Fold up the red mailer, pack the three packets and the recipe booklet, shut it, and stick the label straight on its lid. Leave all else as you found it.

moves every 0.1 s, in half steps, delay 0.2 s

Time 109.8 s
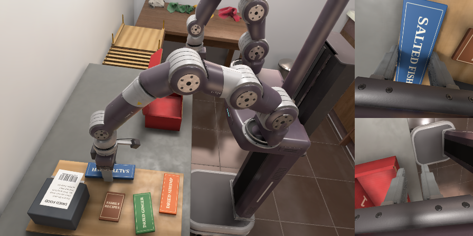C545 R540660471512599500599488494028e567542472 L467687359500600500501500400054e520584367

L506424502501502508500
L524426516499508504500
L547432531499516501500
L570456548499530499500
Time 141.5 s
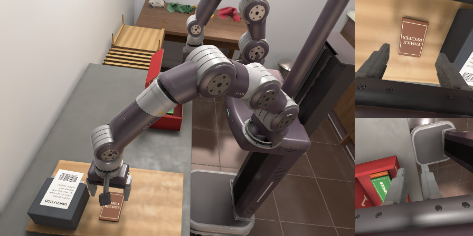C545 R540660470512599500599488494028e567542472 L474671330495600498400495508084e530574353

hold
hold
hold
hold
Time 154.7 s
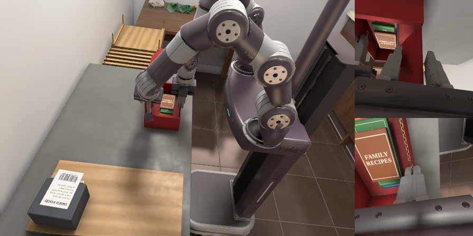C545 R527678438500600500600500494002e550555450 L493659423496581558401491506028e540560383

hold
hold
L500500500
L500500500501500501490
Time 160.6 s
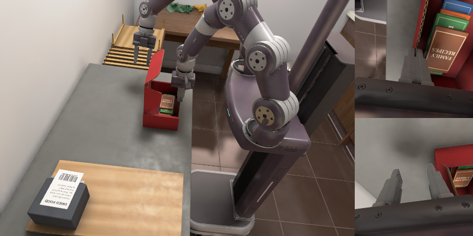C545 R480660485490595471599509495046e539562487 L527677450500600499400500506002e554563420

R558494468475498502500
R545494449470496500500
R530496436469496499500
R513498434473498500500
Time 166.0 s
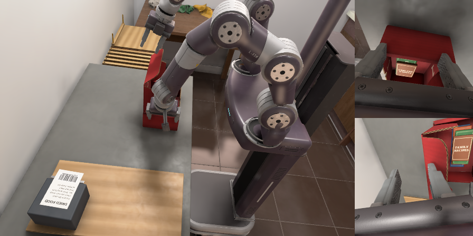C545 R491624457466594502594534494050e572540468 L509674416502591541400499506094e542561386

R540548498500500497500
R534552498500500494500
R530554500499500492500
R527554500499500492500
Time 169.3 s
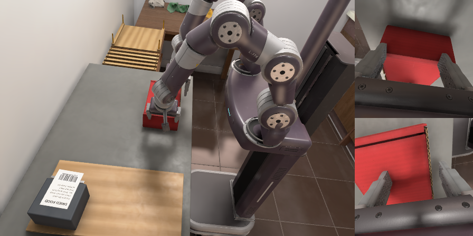C545 R520674455499600500600501493086e549553461 L509674416502591541400499506094e542561386

R501450523499500499500 L500458470
R503450545499500499496 L498458442497500500495
R491466556500500500500 L480492423477496501500
R475482558500500500460 L455526415458492505495
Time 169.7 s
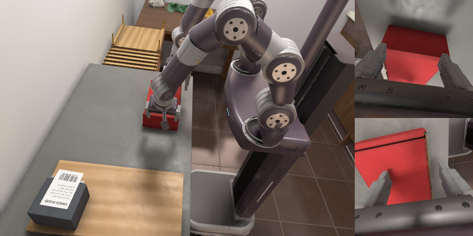C545 R520666458500600500600500493084e554549464 L508668411502591540400500506090e545558384

R463492560501500499460 L430536419453488514500
R461492559501500499460 L415530430458484524494
R472492547501500501460 L402518456471480530500
R484492534501500501488 L397508484485480535495
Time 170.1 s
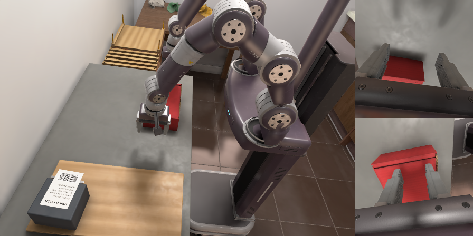C545 R514662471501600499600499493026e556548471 L497672394494599515400494499078e542558381

R493496517 L394500505498482538500
R498498506 L391498518507486541495
L388494527510488543500
L391488529511490542495
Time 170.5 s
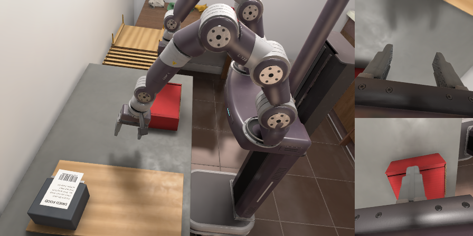C545 R511661477500600500600500494000e554549474 L474674391469595504406469487068e536563383

Re497504500 L410484527511494536500e496548507
Re500502500 L428484521509496532500e519560503
Re500500500 L437484519509498529494e523566501
Re497500500 L431480524508500534500e524580503
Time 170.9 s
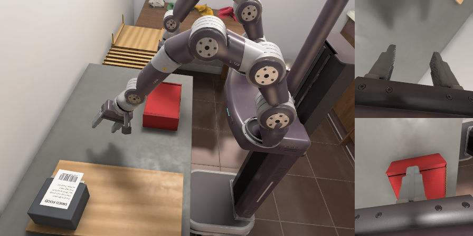C545 R510661477500600500600500494000e554549474 L453672396444583508418447478063e532571385

Re497500500 L418474532508502539500e526602504
Re496502502 L411464528506500545495e516602506
L407454511498494554500e489572512
L408448486486484557495e466548518
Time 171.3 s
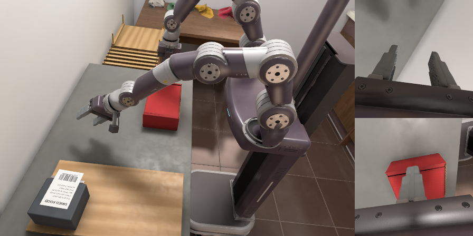C545 R511661477500600500600500493000e554549474 L437667401425566512434429474052e537588386

L418448448472470558500e456544520
L440452420465456555495
L475466395462440543500
L509480385464430532494
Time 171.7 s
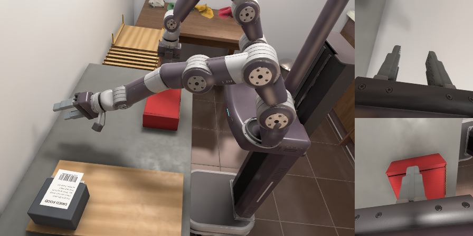C545 R511661477500600500600500494000e554549474 L418657395405531492471407479042e532600388

L541496387469426520500
L566510398477426511495
L584522414485428505500
L595530429492430503495
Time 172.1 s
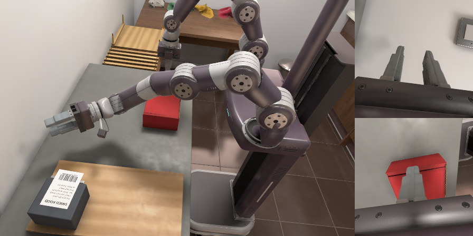C545 R511661477500600500600500494000e554549474 L421654371418505442497400495031e524610392

L603534444495434503500
L589540456497444503500
L546550463499468501500
L511548470
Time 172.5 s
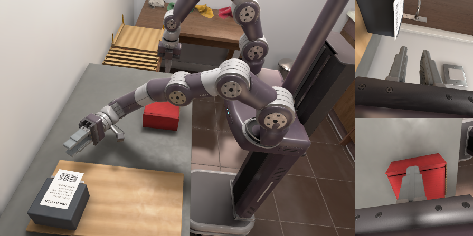C545 R511661477500600500600500493000e554549474 L440661357454500411500400500026e522620395

L500526484
L503506497
hold
hold
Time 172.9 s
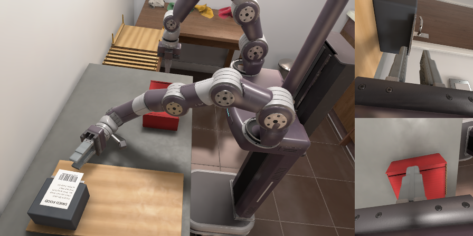C545 R510661477500600500600500493000e554549474 L443669352463500407500400500026e520630394

hold
L501498499
R503498497
L501498501
R504498498
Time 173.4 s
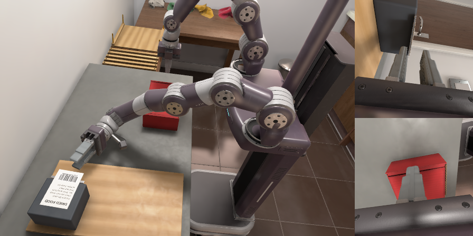C545 R511661477500600500600500493000e554549474 L443669353463500407500400500026e520630394

hold
hold
L497500479e501510487
L493502459e500512476
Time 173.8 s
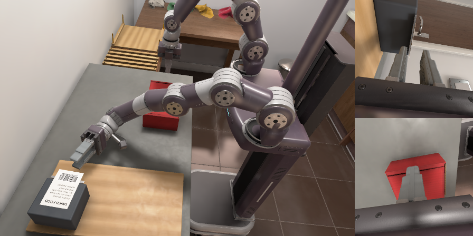C545 R511661476500600500600500494000e554549474 L443669353463500407500400500026e520630394

L492502458
L494500471
L498498485
hold
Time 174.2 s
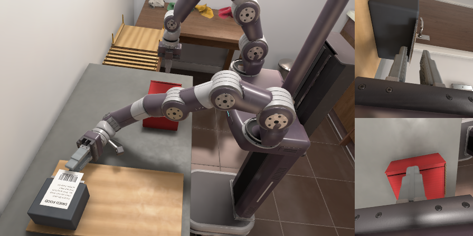C545 R511661476500600500600500493000e554549474 L441670346463500407500400500026e520632391

hold
L503498500500500500474
hold
hold
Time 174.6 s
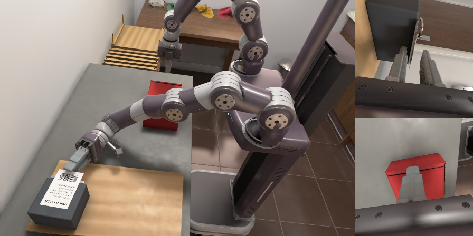C545 R511661476500600500600500493000e554549474 L441670345463500407500400501026e519632389

hold
hold
hold
hold
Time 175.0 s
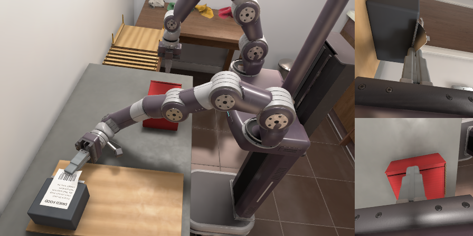C545 R511661476500600500600500494000e554549474 L441670345463500407500400500000e519632389

L503486500
L503472503
L505452512
L506436521
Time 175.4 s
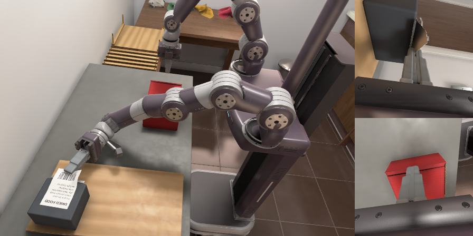C545 R511661476500600500600500494000e554549474 L441668344463499407500400500000e519631389

L506428527
L499432528500502500500
L472458529501520499500
L442486532501540499500e510482498
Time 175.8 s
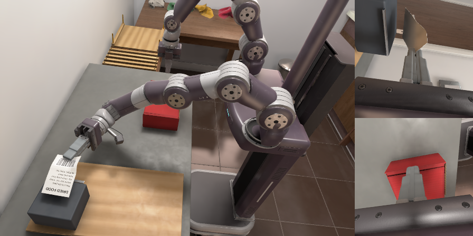C545 R511661476500600500600500493000e554549474 L441655349462500408500400500000e520620392

L433502539500550497500e512494492
L435504549500552497500
L441504557500552497500
L449504564500554497500
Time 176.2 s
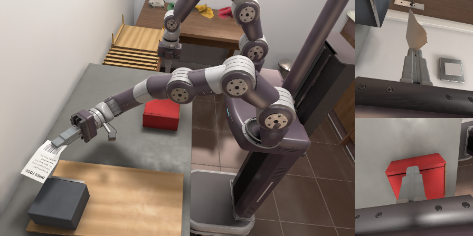C545 R511661476500600500600500494000e554549474 L429652357438500422498400501000e522614392

L456504571500554497500
L465504576501554496500
L474506581501554496500
L482506583501554496500
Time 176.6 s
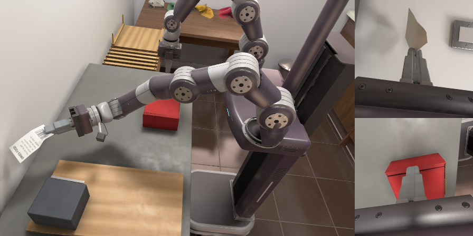C545 R511661476500600500600500493000e554549474 L418653372413501451497400502000e524612390

L491506588500554497500
L501506592500554497500e515504489
L513506591501554496500e516502491
L522506589501554496500e512498489
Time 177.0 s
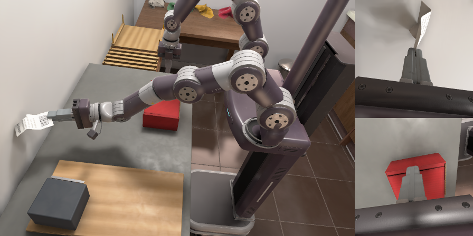C545 R511661476500600500600500494000e554549474 L415654390401504487496400504000e527610388

L532504587500554497500e509496490
L542506585500554497500
L553506585501554496500
L563506583501554496500
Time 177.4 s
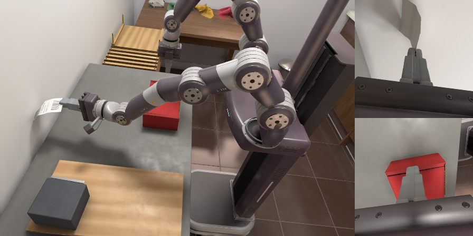C545 R511661476500600500600500493000e554549474 L420655409403506525495400506000e530609387

L571502576501554499500
L579504570500554497500
L587504564500554497500
L596504558501554496500
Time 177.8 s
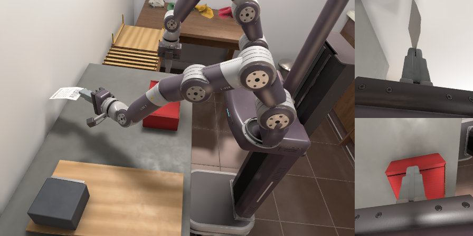C545 R511661476500600500600500494000e554549474 L433656426420508559496400507000e531606385

L602502550501554496500
L606502543500554497500
L613500533501556499500
L616500523503556497500
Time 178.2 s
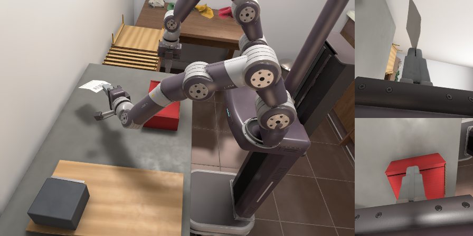C545 R511661476500600500600500494000e554549474 L453657438448510585496401509000e532603384

L618500514501554496500
L621500505501554496500
L623498494500554497500
R501502496 L624498484501554499500
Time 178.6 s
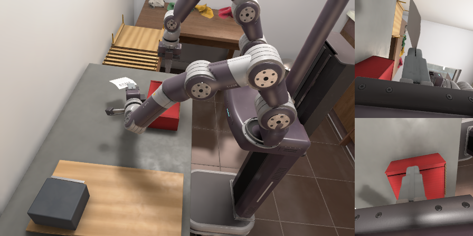C545 R511661476500600500600500494000e554549474 L477658443484511598498401510000e533601382

R498512475 L623498473503554497500
R494524455 L613496466501552496500
R496518465500498500500 L572498476500534497500
hold
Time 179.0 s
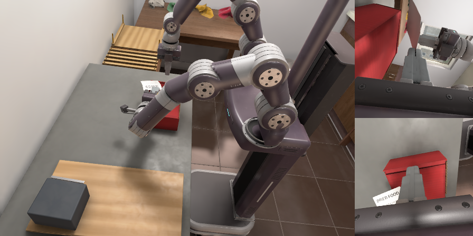C545 R510663473500600500600500494000e553550473 L503658439521510597500401511000e534599380

hold
hold
L503498500500502500500
L504500498
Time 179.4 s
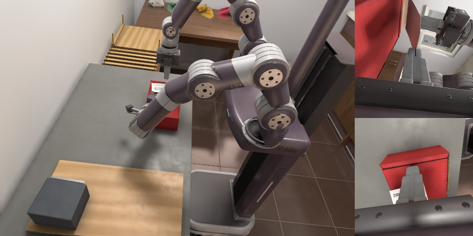C545 R510665470501600500600499494000e551551471 L509658437531510595501401511000e534598380

L507504495501508501500
L509508490500514503500
L512512487497518503500
L513512488497516503500
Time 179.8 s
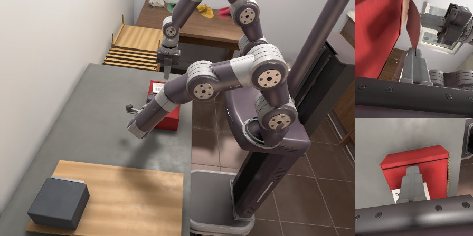C545 R510665470500600500600500494000e551551471 L510659436535510593502401510000e534599380

L509506492499510501500
hold
hold
hold
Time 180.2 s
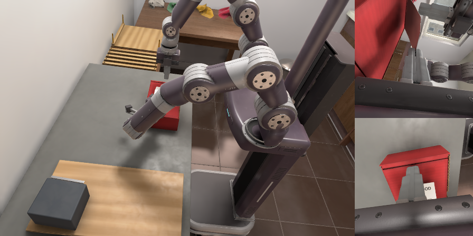C545 R510665470500600500600500494000e551551471 L511661434543512589504401512000e532602380

L503512500497500500500
R502500494 L501524499492500501500
R500502470 L501524496487500502500
R498504445 L501520496485500502500
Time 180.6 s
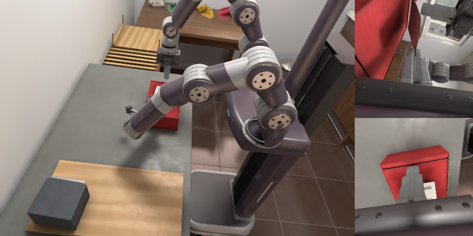C545 R510665470500600500600500494000e551551471 L511663434543514589504401513000e531602380

R497508434 L502514494485500502500
R499514435 L502508494489500501500
R500520455499500501500 L503504497493500499500
R500524476
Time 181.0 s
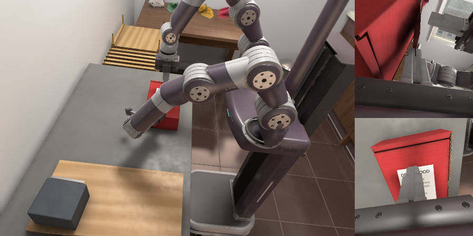C545 R509666458501600500600499494000e550552466 L511667433543523587505403524000e532602380

R501526490
R503522497
R503516500
R503510500
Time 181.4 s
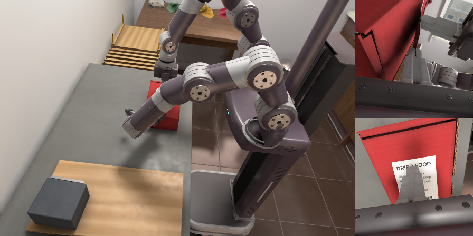C545 R509672453500600500600500494000e546555461 L511667433543525587505403526000e532601380

R501506501
R501506501
hold
hold
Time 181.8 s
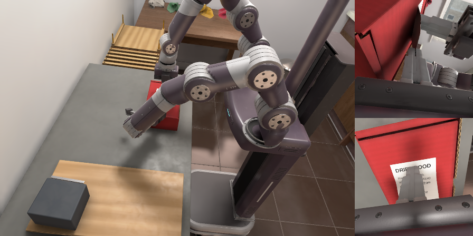C545 R509674453500600499600500494000e545557461 L511667433543525587505403526000e532601380

R501506501 L501498499500500500514
hold
L499496492
L500496482
R502508504e493504502 L499492465e504502480
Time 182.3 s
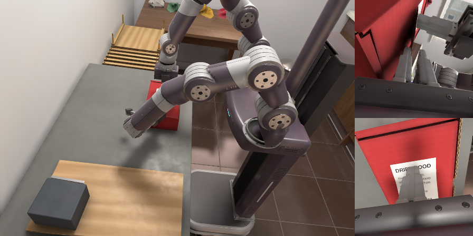C545 R509674453500600499600500494000e545557461 L511667433543525587505404526014e532601380

R502504504 L499486453
R503492503 L498480445
R503478497 L498474439
R499482465 L499470443500502500500
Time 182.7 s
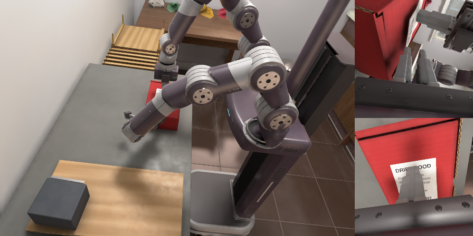C545 R509674453500600499600500494000e545557461 L511666426543525587505403526014e533601376

R498496436 L501472453
R498510451 L501482472
R500516482
R501514501
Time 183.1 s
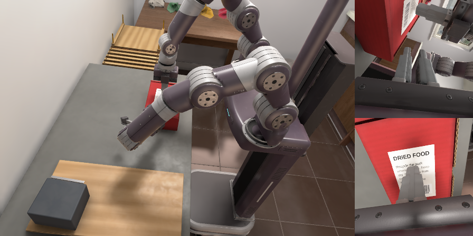C545 R509671446500600500600500494000e546556457 L510660414543525587505404526014e534597370

R502508504
R502506504
R502504504
R502492504
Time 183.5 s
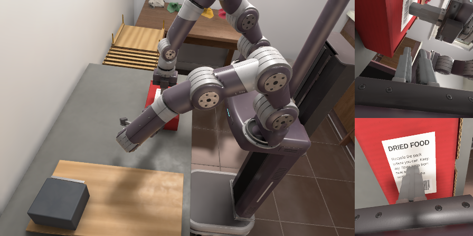C545 R508674443500600499600500494000e545558456 L510660413543525586505403526014e534597369

R501480499
R501482466
R499496435
R500510449
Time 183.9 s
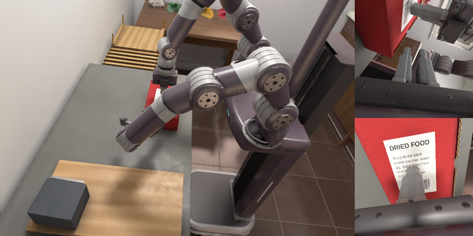C545 R508672443500600499600500494000e546557456 L510660413543525586505403526014e534597369

R500516482
R500514500
R502508504
hold
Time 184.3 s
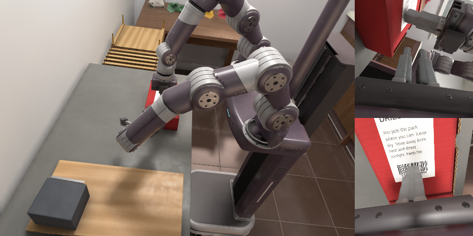C545 R508673434500600500600500494000e545559450 L510660413543525586505403526014e534597369

hold
hold
hold
hold
L502498504
